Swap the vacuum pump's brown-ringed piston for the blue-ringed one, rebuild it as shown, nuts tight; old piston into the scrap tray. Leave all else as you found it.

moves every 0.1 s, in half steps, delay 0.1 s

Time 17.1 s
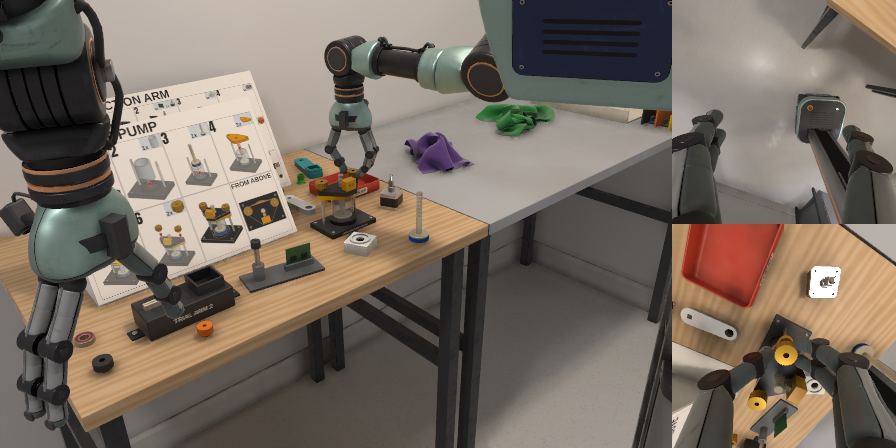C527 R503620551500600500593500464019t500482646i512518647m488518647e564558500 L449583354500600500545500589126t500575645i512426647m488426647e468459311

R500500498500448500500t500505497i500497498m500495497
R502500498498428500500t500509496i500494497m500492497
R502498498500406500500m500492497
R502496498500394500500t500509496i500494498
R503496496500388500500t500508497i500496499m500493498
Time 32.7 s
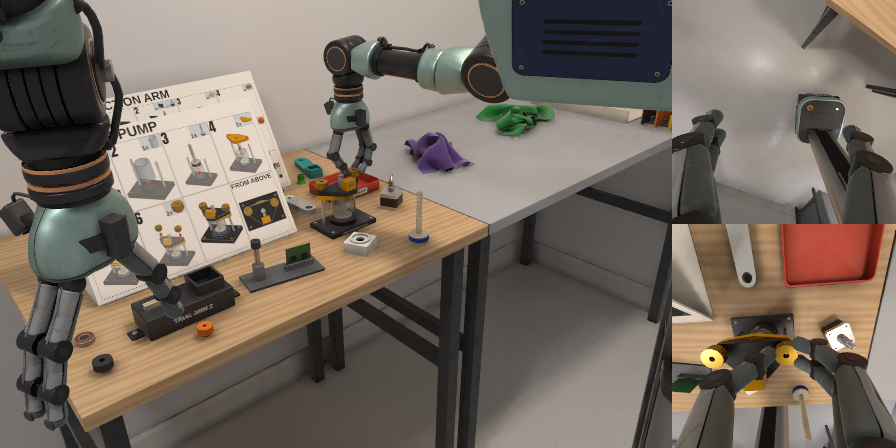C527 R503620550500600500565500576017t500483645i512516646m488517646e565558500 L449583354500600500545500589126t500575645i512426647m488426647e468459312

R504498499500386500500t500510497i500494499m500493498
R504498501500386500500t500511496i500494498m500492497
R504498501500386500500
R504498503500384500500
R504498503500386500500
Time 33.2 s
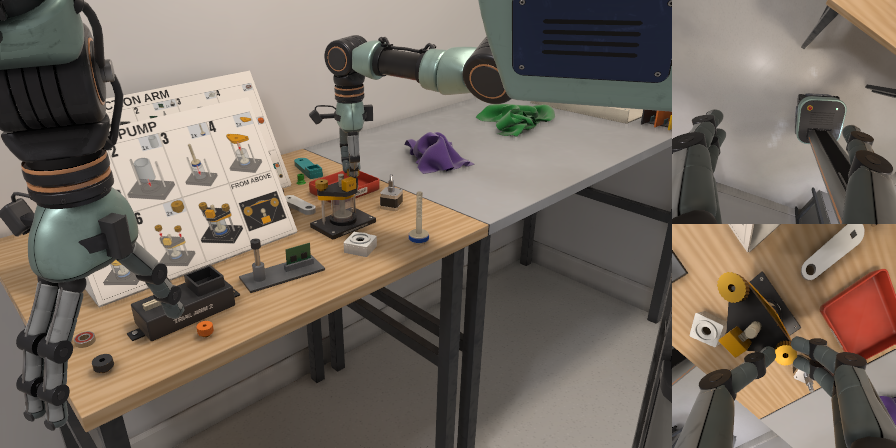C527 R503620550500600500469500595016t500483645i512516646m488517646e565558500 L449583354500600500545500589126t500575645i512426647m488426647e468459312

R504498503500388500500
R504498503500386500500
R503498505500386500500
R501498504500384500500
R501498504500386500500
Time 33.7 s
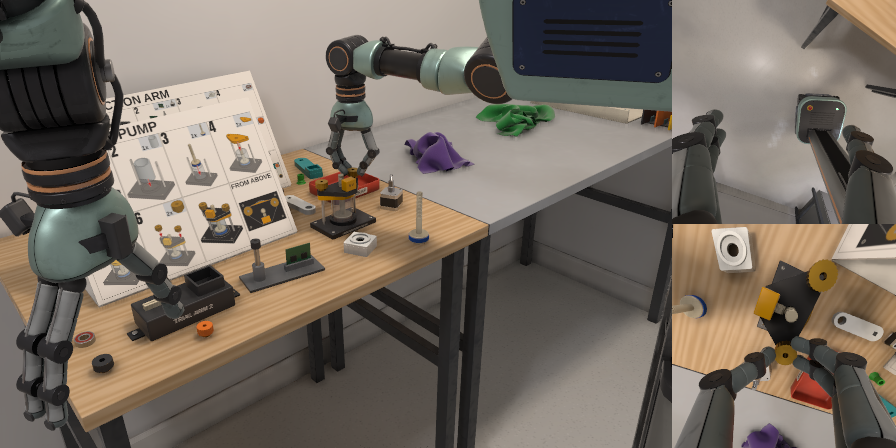C527 R504620550500600500403500524017t500483645i512516646m488517646e565558500 L449583354500600500545500589126t500575645i512426647m488426647e468459312

R501498504500386500500
R499498504500384500500
R499496504500386500500
R499496504500386500500
R497498504500386502500
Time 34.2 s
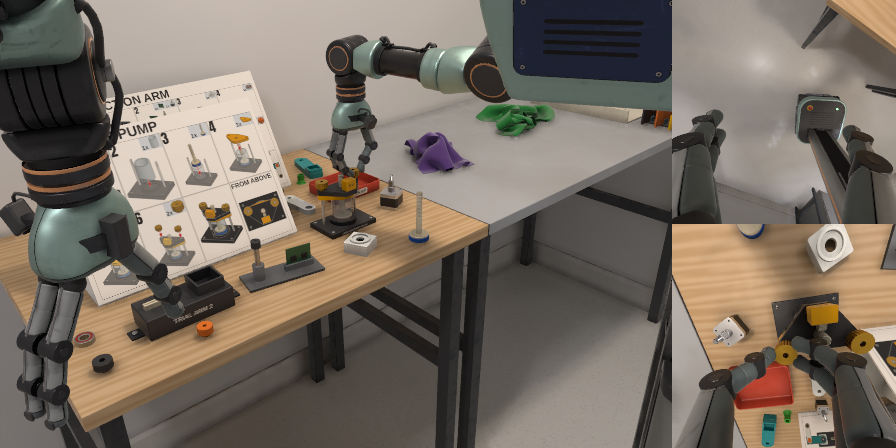C527 R504620551501600500429500429017t500483645i512516646m488517646e565558500 L449583354500600500545500589126t500575645i512426647m488426647e468459312

R498498502500388502500
R498496502500388500500
R498498500500388500500
R498498500500386500500
R498496500500394502500
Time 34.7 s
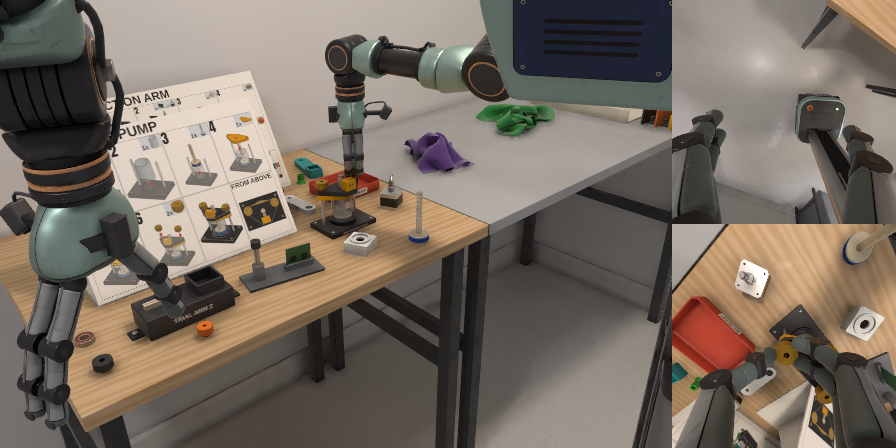C527 R503620551500600500522500403016t500483645i512517646m488518646e565558500 L449583354500600500545500589126t500575645i512426647m488426647e468459312

R498498498500430502500
R500498498502472500500
hold
R500498498500500500500
Rt500507498i500495499m500494499
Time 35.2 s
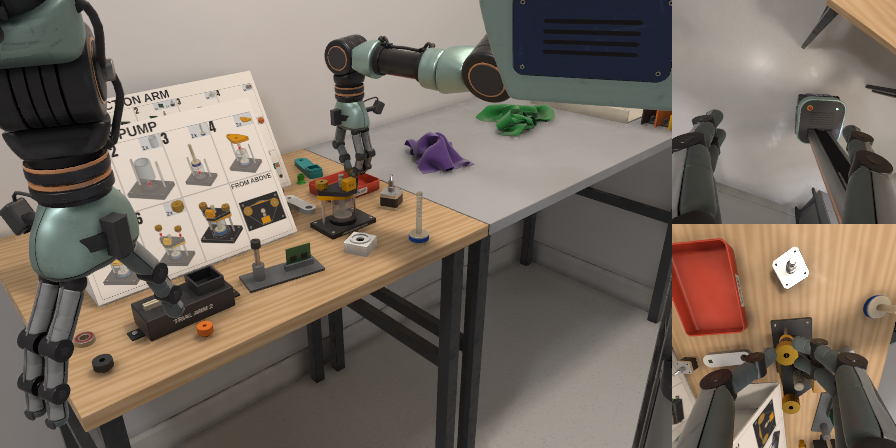C527 R503620551500600501560500420016t500484645i512517646m488518646e564558500 L449583354500600500545500589126t500575645i512426647m488426647e468459312

R500498498500502500500t500505498i500496499m500495499
R500496498500514500500t500502500i500499500m500498500
R500496498500528500500t500499500i500501500m500500499
R502494500500548502500t500498500i500502500m500502500
R502494500500568502500t500498499i500502499m500502499
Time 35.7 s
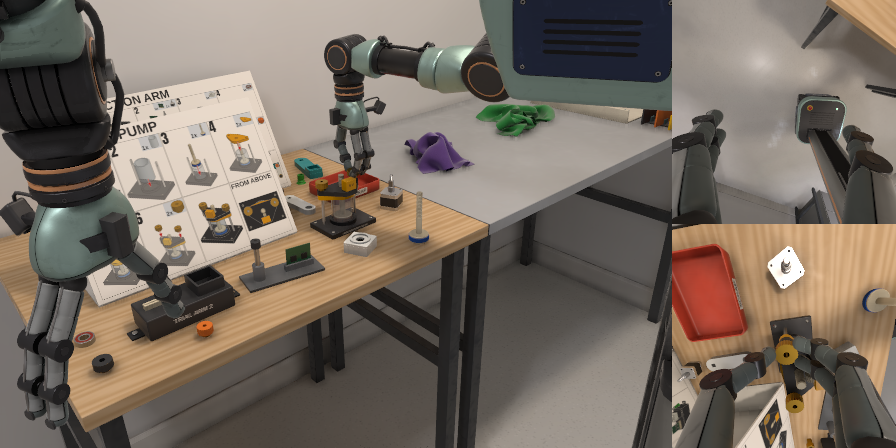C527 R503619551500600500548500412019t500482646i512518647m488519647e565558500 L449583354500600500545500589126t500575645i512426647m488426647e468459312

R504494499500590500500
R502494498500604500500t500499500
R504496499500610500500m500499500
R504496499500610500500t500498500m500500501
R504498499500608500500
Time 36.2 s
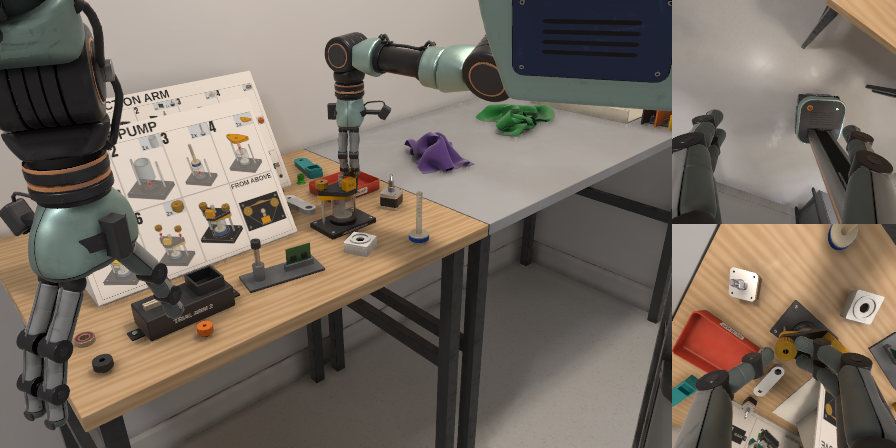C527 R503619551500600500466500406022t500480645i512520646m488520646e565558501 L449583354500600500545500589126t500575645i512426647m488426647e468459312

R504498499500610500500i500501501
R504498499500610500500
R502498498500610500500t500499501
R502498498500610500500
R503500496500608500500
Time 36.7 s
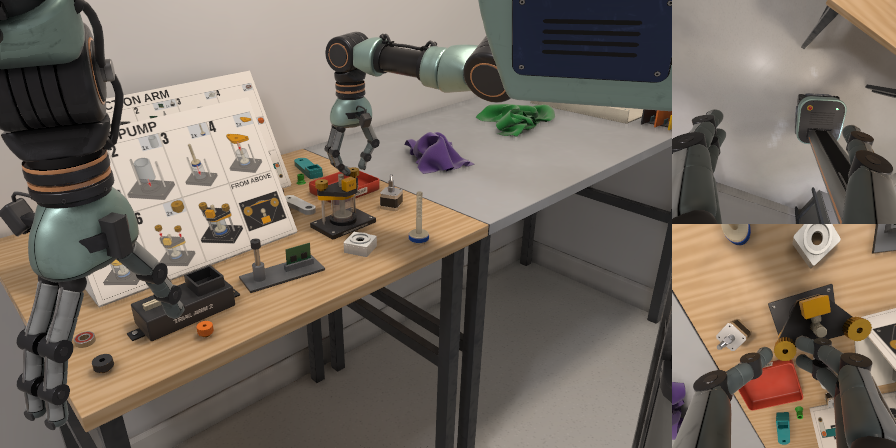C527 R503618551500600500403500477025t500478645i512521647m488521647e565558500 L449583354500600500545500589126t500575645i512426647m488426647e468459312

R503500496500608500500
R501500496500608500500
R500498498500610500500
R500498498500610500500
R502500498502608500500
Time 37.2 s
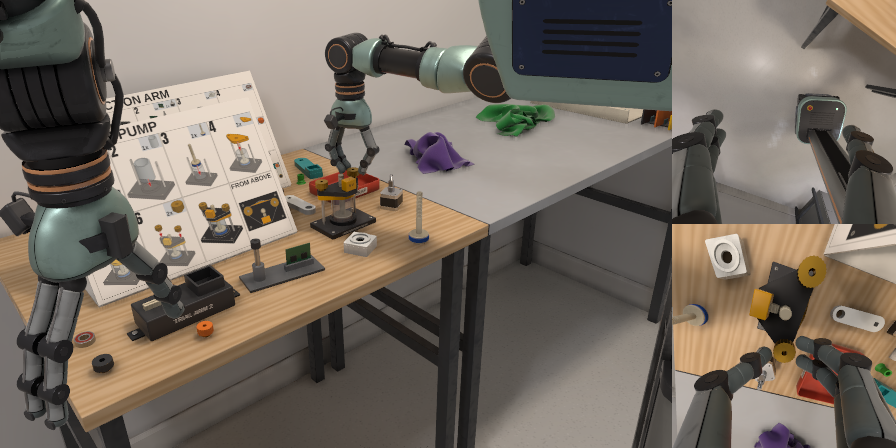C527 R503619550500600500426501568026t500478646i512521647m488521647e565558500 L449583354500600500545500589126t500575645i512426647m488426647e468459312

R500502498502608500500
R500502498500610500500
R500502500500610502500
R500502500500608500500
R502502500500612500500
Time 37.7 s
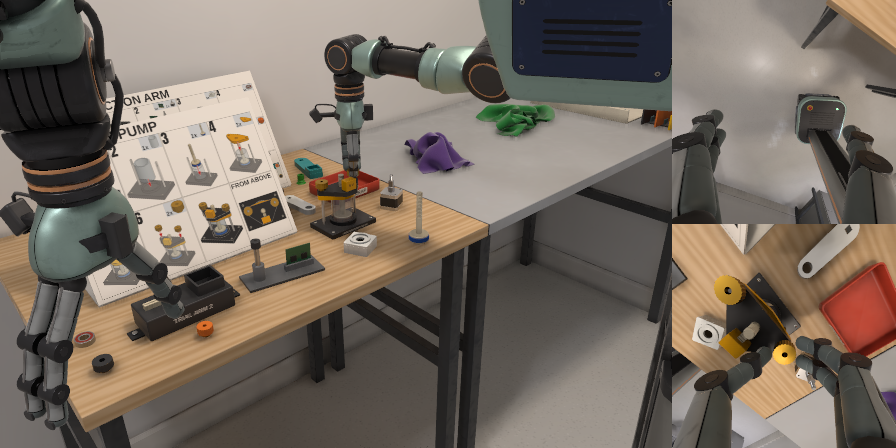C527 R503620550500600500515500599026t500478646i512521647m488521647e565558500 L449583354500600500545500589126t500575645i512426647m488426647e468459312

R500502498500612500500
R502502498502600500500
R500500500502564500500
R502500500500526500500
hold
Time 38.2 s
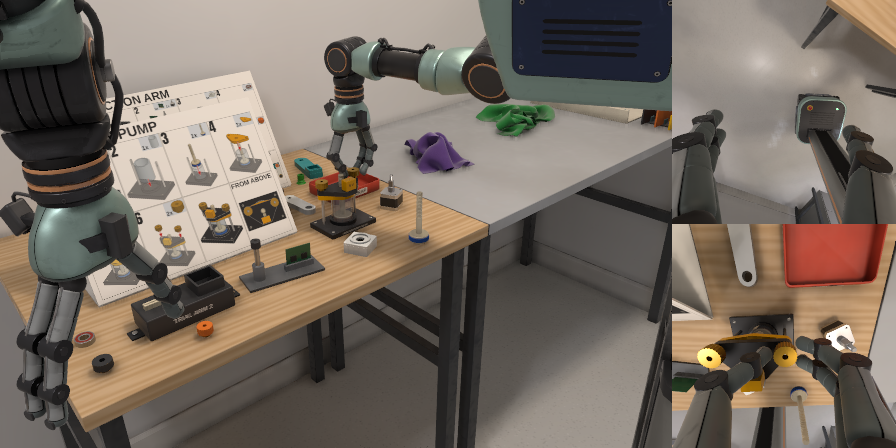C527 R503620550500600500581500559026t500478646i512521647m488521647e564558500 L449583354500600500545500589126t500575645i512426647m488426647e468459312

R502498498
Rt500505500i500496500m500495500
Rt500506500i500495500m500494500
R502498498500496500500i500495500
R502496498500486500500t500502499i500499500m500498499
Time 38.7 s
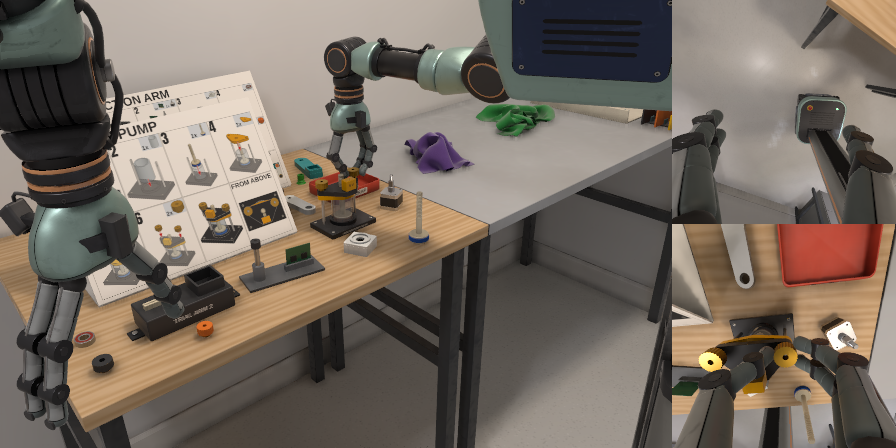C527 R503621550500600500581500559019t500481646i512517647m488518648e564558500 L449583354500600500545500589126t500575645i512426647m488426647e468459312

R502498498500472500500t500505498i500498499m500496498
R502498498500450500500t500509496i500495498m500493497
R502498498500430502500
R504496499500410502500t500510496i500494498m500491497
R504496501500396500500
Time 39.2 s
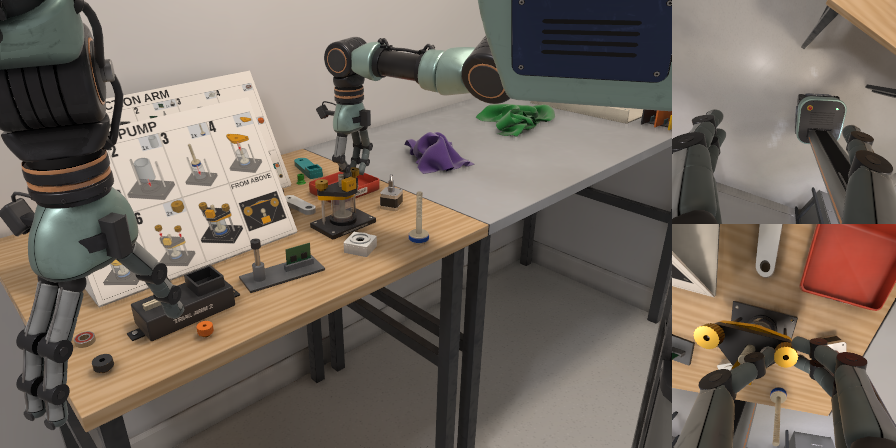C527 R503621550500600500542500591017t500482645i512516646m488517647e565558500 L449583354500600500545500589126t500575645i512426647m488426647e468459312

R504496501502388500500t500508498i500496499m500493498
R504496501500390500500t500509497i500495499m500492498
R504496501500390500500t500510496i500495498m500492497
R504496501500388500500t500512496i500494498m500491497
R504496503500388500500
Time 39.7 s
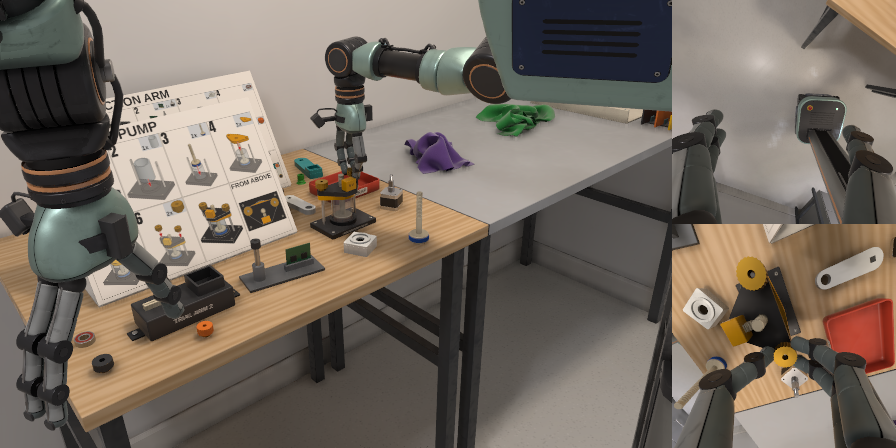C527 R503620550500600500445500584017t500482646i512516646m488517647e565558500 L449583354500600500545500589126t500575645i512426647m488426647e468459312

R504496503500390500500
R504496503500388500500
R503496505500386500500
R501496504500388500500
R501496504502388500500
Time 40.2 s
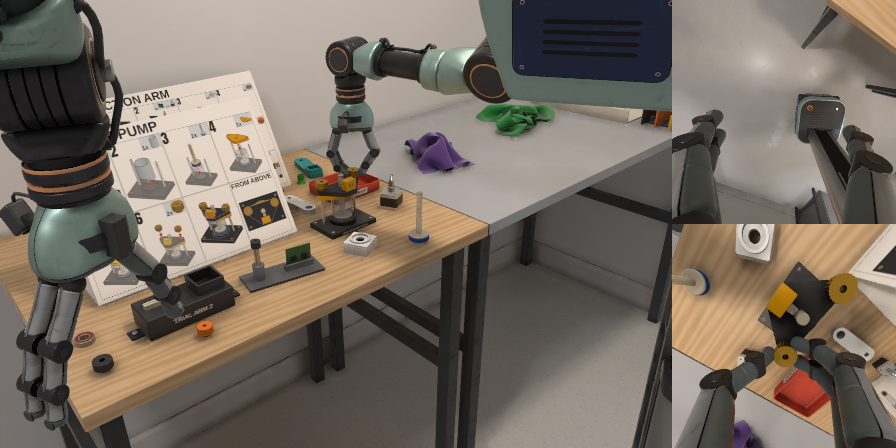C527 R504620550500600500400500499017t500482646i512516646m488517647e565558500 L449583354500600500545500589126t500575645i512426647m488426647e468459312

R499496504502390502500
R499496504500388502500
R499496504500390500500
R497496504500394500500
R498494502500416500500
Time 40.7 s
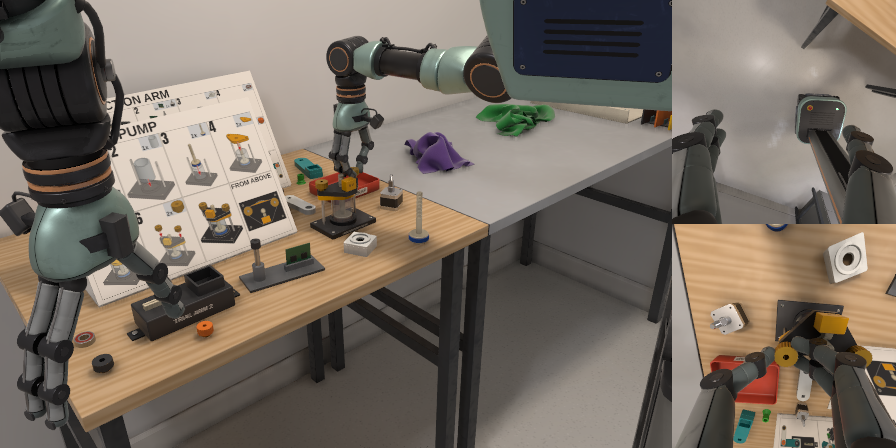C527 R504620551500600500446500416016t500483646i512516646m488517647e565558500 L449583354500600500545500589126t500575645i512426647m488426647e468459312

R498494500500442500500
R500492500502454500500
R500492500502462502500
R500494500500476502500
R500496500500492500500
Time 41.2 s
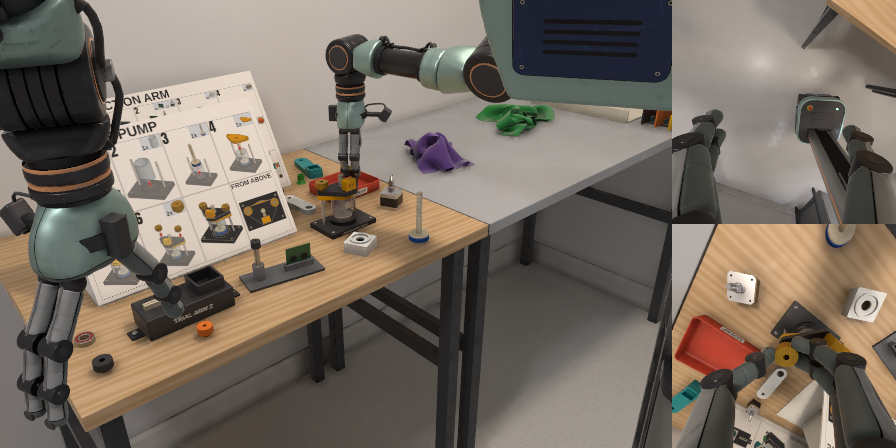C527 R503619551500600500484500401016t500483646i512516646m488517647e565558500 L449583354500600500545500589126t500575645i512426647m488426647e468459312

hold
hold
R500486500
R500476498
R500470498
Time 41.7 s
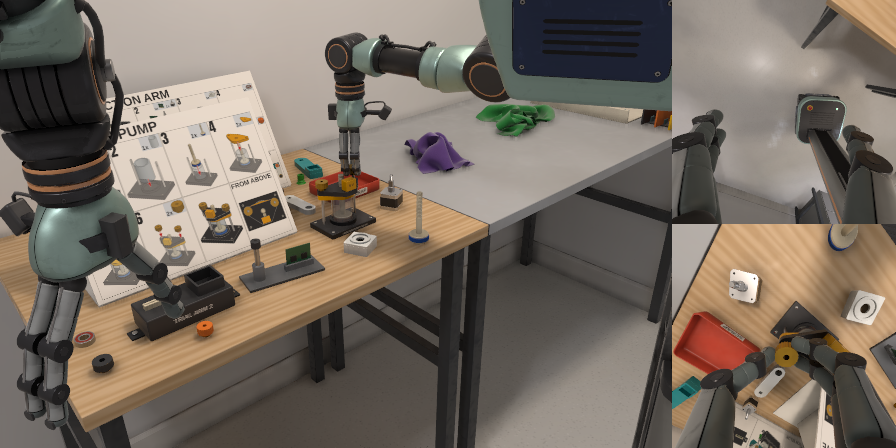C527 R503617551500600500484500401016t500483646i512516646m488517647e565558501 L449583354500600500545500589126t500575645i512426647m488426647e468459312

R505474491t500509496i500495498m500491497
R511480469500506500500t500507497i500496498m500492497
R515488446500512500500
R519496420498518500500i500496499
R521498402498524500500
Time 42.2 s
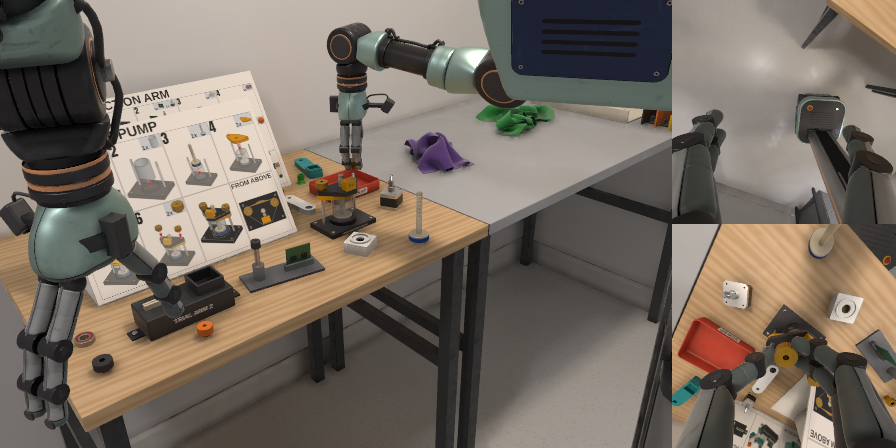C527 R505613541500600500477500403017t500483646i512516646m488517647e572562497 L449583354500600500545500589126t500575645i512426647m488426647e468459312

R519498392500526500500
R515498389500526500500t500509496i500495498m500491497
R508500394498526500500t500511496i500494498
R501500405498524500500m500490497
R493498416498520500500t500509497i500495499m500491497
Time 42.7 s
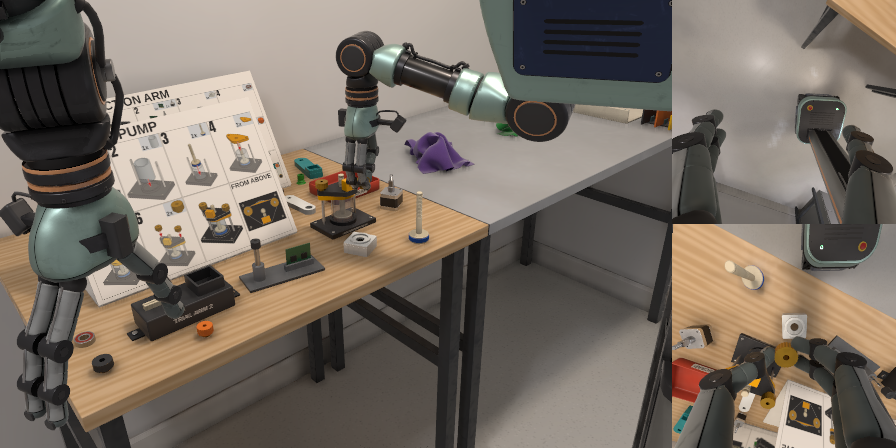C527 R508613514500600500455500411016t500483645i512516646m488517647e578571480 L449583354500600500545500589126t500575645i512426647m488426647e468459312

R487498429500518500500t500507498i500496499m500492498
R479502440500516500500
R474506449498514500500m500492497
R474518458498512500500t500508497
R479530466500512500500
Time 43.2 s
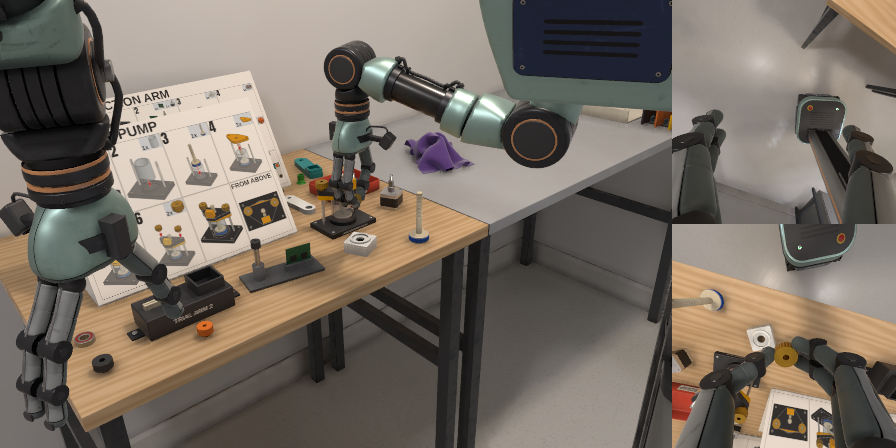C527 R502615498500600500443500418017t500483646i512516646m488517647e572575464 L449583354500600500545500589126t500575645i512426647m488426647e468459312

R482546473500514500500
R485560477500516500500
R492574485500520502500
R496582489500520502500t500509496i500495498m500491497
R499578496502516500500t500510496i500494498m500490497
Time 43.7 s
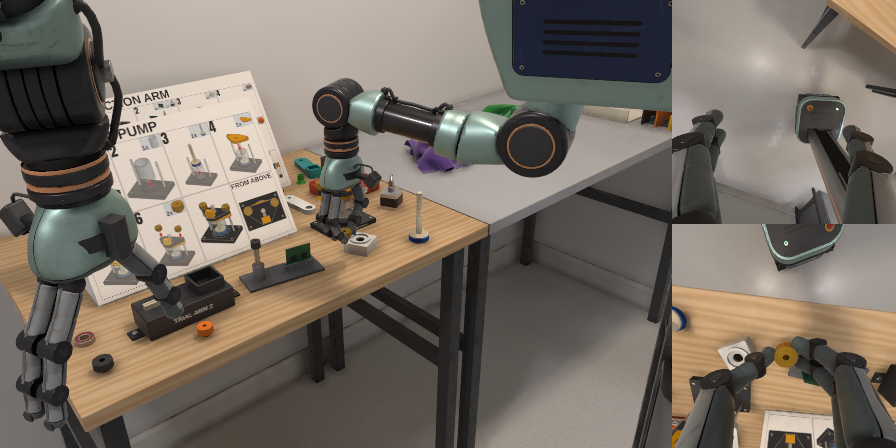C527 R498632493500600500431500428017t500483645i512516646m488517647e569575458 L449583354500600500545500589126t500575645i512426647m488426647e468459312

R500570500502512500500t500511496
R502552500500508502500
R504532501
R504514501t500510496m500489496
Rt500507498i500496499m500492497
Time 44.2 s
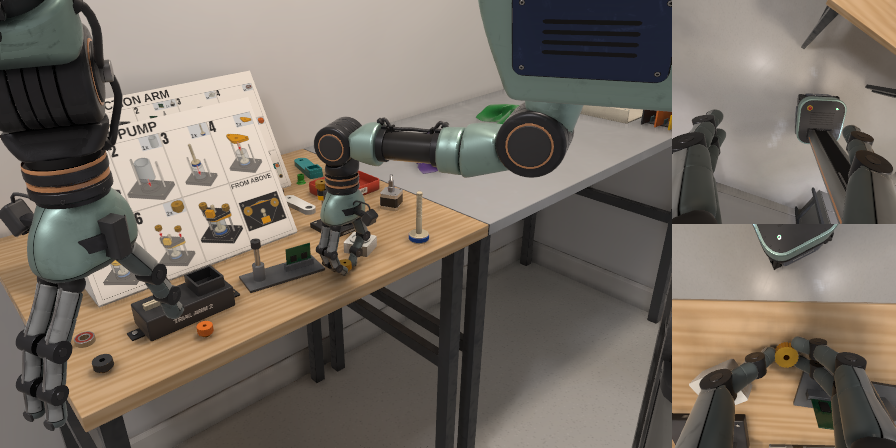C527 R498644493500600500426500432016t500483645i512516646m488517647e569575458 L449583354500600500545500589126t500575645i512426647m488426647e468459312

R502498500
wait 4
R502500502
hold
hold
hold
